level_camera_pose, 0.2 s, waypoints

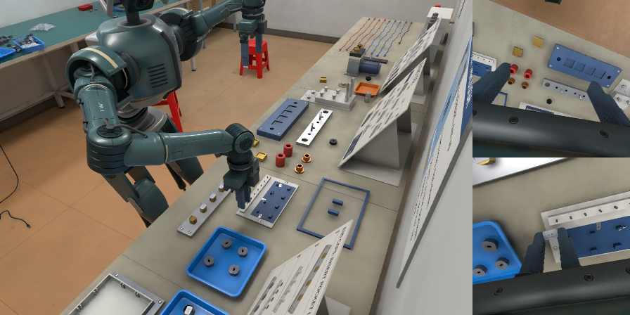R 0 668 682, 4 100 -3, 52 0 86, 20. L 40 402 1091, 0 100 0, 39 0 92, 110. Base. Camera 725, -2 60 80, 100 3 0
R500667421504600497552500586020 L510601523500600500539500592110 B500500500

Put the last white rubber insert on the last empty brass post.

R487667417507600495552500586018 B500499500
